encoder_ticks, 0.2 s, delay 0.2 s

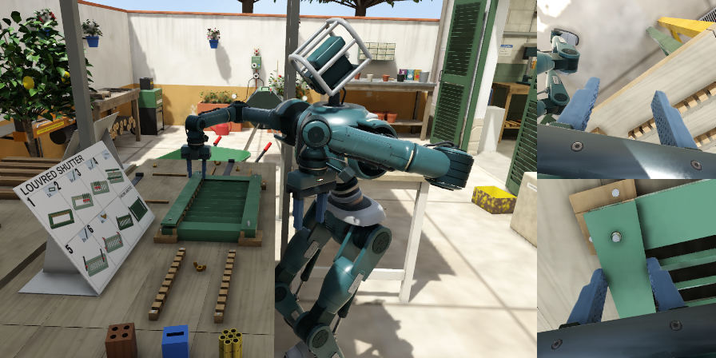R joints 84 76 -85 112 88 -90 -24, 398 -365 61, 0 0 -100, -87 50 0, 44. L joints 127 78 -110 112 -77 103 133, 374 382 186, 0 0 -100, 99 15 0, 58. Torso joints 352. Base. Camera 843 1030 569, -46 -82 -34, -88 48 3
3005,2916,1082,3327,3053,1026,1775,44,3496,2934,801,3318,1175,3216,3558,58,352,0,0,2048

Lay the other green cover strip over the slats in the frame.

2995,2917,1077,3328,3048,1041,1755,34,3495,2934,801,3318,1175,3216,3558,58,352,0,0,2048
